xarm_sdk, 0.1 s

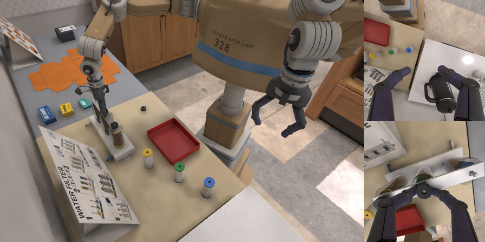R 447 -422 175, 0 0 -100, -66 -76 0, 24, tips 0 -21 146, 0 20 146. L 406 236 463, 0 0 -100, -1 100 0, 54, tips 0 35 146, 0 -35 147. Base. Camera 871 255 888, -58 -37 -72, -56 82 4
right.set_servo_cartesian([446.5, -422.2, 174.9, -179.7, -0.1, -40.9])
right.set_gripper_position(161)
right.move_thumb(0.0, -20.9, 145.5)
right.move_index(0.0, 19.7, 146.2)
left.set_servo_cartesian([405.5, 236.5, 462.8, 179.8, -0.2, -179.7])
left.set_gripper_position(361)
left.move_thumb(0.0, 35.3, 145.6)
left.move_index(0.0, -34.9, 146.5)
base.move(0.0, 0.0, 0.0)

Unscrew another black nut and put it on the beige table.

right.set_servo_cartesian([446.4, -422.0, 174.9, -179.7, 0.1, -19.6])
right.set_gripper_position(61)
right.move_thumb(0.0, -12.8, 143.0)
right.move_index(0.0, 7.7, 142.1)
left.set_servo_cartesian([405.5, 236.5, 462.7, 179.9, -0.2, -179.7])
left.set_gripper_position(362)
left.move_thumb(0.0, 35.5, 145.6)
left.move_index(0.0, -34.9, 146.6)
